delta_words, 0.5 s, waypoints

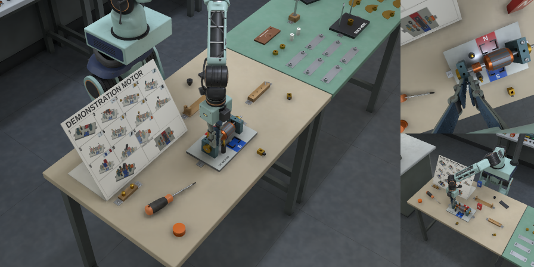R 52 1211 1181, 1 100 0, 70 -1 71, 8. Base. Camera 1301, 0 71 71, 100 0 0

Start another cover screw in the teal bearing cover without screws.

R right 1 up 1 open 15 B500500500
